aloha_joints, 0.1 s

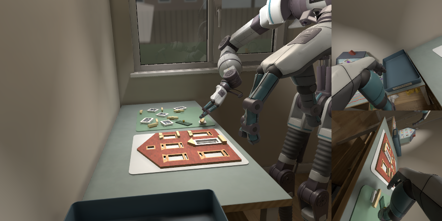R joints 16 71 -62 132 -22 -49 30, 432 -291 68, 55 -41 -73, 62 79 1, 46, tips 22 13 153, 21 103 155, 8 54 93. L joints 32 58 -15 102 52 -73 19, 673 483 282, 0 0 -100, -100 0 0, 119, tips 21 13 152, 30 -130 154, 6 -130 154. Torso joints 569. Base. Camera 977 780 418, -28 -92 -26, -95 30 -5
[0.560, 1.017, -0.258, 1.786, 0.906, -1.278, 0.334, 1.00, 0.021, 0.013, 0.152, 0.030, -0.130, 0.154, 0.006, -0.130, 0.154, 0.287, 1.237, -1.076, 2.296, -0.376, -0.859, 0.523, 0.38, 0.022, 0.013, 0.153, 0.021, 0.103, 0.155, 0.008, 0.054, 0.093, 0.569, 0.000, 0.000, 0.000]

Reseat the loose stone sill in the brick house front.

[0.561, 1.017, -0.259, 1.785, 0.906, -1.278, 0.334, 1.00, 0.021, 0.013, 0.152, 0.030, -0.130, 0.154, 0.006, -0.130, 0.154, 0.273, 1.250, -1.080, 2.279, -0.435, -0.792, 0.525, 0.38, 0.021, 0.012, 0.153, 0.021, 0.103, 0.155, 0.009, 0.054, 0.094, 0.569, 0.000, 0.000, 0.000]
